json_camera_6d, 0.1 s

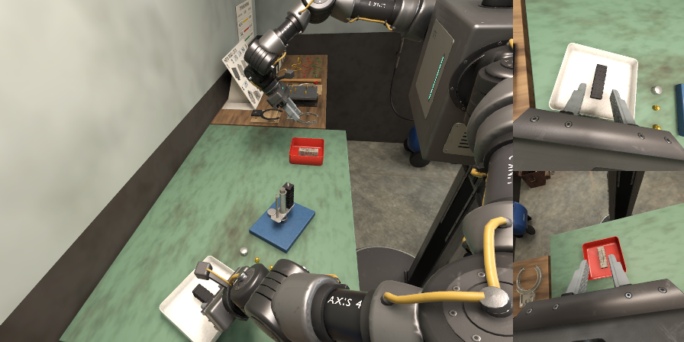R 146 -208 992, 68 65 34, -21 62 -76, 36. L -90 277 591, -47 39 79, 59 -53 61, 45. Camera 640, -7 -78 -62
{"right": {"position": [0.146, -0.208, 0.992], "rotation": [0.705, -0.445, -0.553, -0.205, 0.618, -0.759], "gripper": 0.036}, "left": {"position": [-0.090, 0.277, 0.591], "rotation": [-0.657, -0.754, -0.015, 0.593, -0.528, 0.608], "gripper": 0.045}}

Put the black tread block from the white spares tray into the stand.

{"right": {"position": [0.146, -0.208, 0.991], "rotation": [0.705, -0.444, -0.552, -0.205, 0.618, -0.759], "gripper": 0.036}, "left": {"position": [-0.090, 0.278, 0.593], "rotation": [-0.657, -0.754, -0.015, 0.593, -0.528, 0.608], "gripper": 0.045}}
